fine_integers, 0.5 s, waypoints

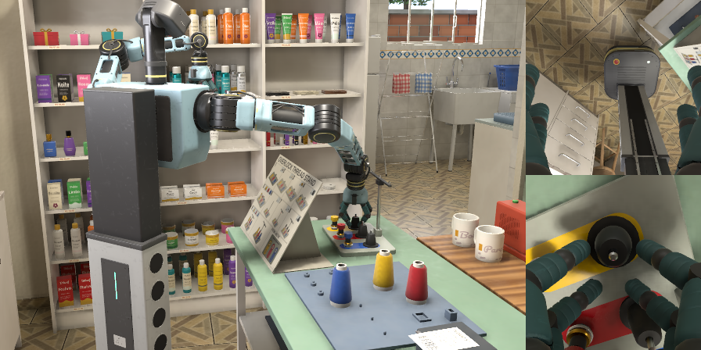R 532 -451 50, 20 6 -98, 28 -96 0, 35, tips 19 -25 131, 19 26 131, -19 18 130, -19 -18 130. L 472 146 438, 0 0 -100, 0 -100 0, 112, tips 19 66 131, 19 -66 131, -19 -66 131, -19 66 131. Base. Camera -1235 -1100 672, 84 48 -24, 50 -87 -1
53161,-45084,5012,-30645,-4322,-3264,3489,1879,-2544,13134,1857,2564,13143,-1857,1791,12962,-1857,-1766,12954,47214,14611,43789,-31404,-1,30,11170,1856,6611,13104,1857,-6607,13105,-1857,-6607,13105,-1857,6614,13101,0,0,0

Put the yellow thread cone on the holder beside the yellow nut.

53158,-45078,5048,-30643,-4323,-3271,3307,1879,-2495,13130,1857,2492,13137,-1857,2438,13109,-1857,-2469,13084,47196,14617,43799,-31411,-3,34,11170,1856,6610,13104,1857,-6607,13105,-1857,-6607,13105,-1857,6614,13101,-9,-18,-3
